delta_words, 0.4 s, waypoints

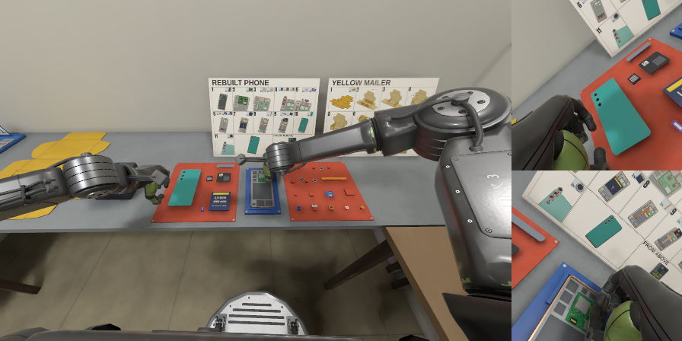R 46 477 426, 0 100 2, -1 -2 100, 3, tips 17 33 106, 18 58 107, 6 44 69, -10 41 62, -21 40 56. L -278 425 308, 0 100 0, 2 0 -100, 13, tips 17 -27 107, 17 -67 108, 6 -43 74, -10 -40 66, -21 -39 60. Base. Camera 487, 0 73 69, 100 0 0

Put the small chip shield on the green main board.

R down 3 away 1 tipaway 0 close 1t500500500i500498499m500500500r500500500l500500499 L right 0 open 1t500500500i501500500m500500500r500500500l500500500 B500500500
